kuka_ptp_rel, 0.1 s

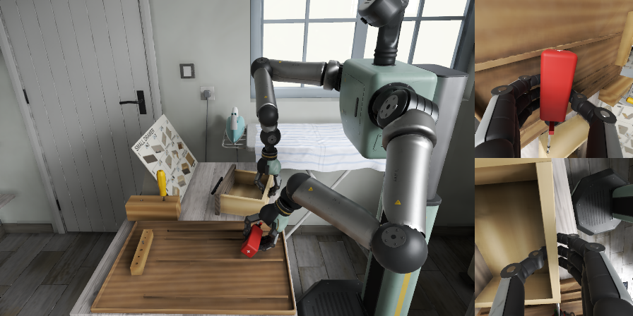R joints 96 22 -117 121 -66 -9 18, 392 -87 63, 2 0 -100, -98 22 -2, 8, tips 0 -15 145, 23 11 146, 0 11 146, -23 11 146. L joints 26 57 -52 132 -54 -58 -69, 454 189 53, 55 -12 -82, 80 -19 57, 35, tips 0 28 145, 23 -25 146, 0 -25 146, -23 -25 147. Torso joints 756. Base. Camera 483 1022 725, 2 -91 -42, -100 -2 -2

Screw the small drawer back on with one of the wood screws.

R: GRIP(0.0)
L: PTP_REL {A1 0.16, A2 -0.52, A3 -0.10, A4 0.05, A5 -0.75, A6 -0.42, A7 0.66}
L: GRIP(20.8)
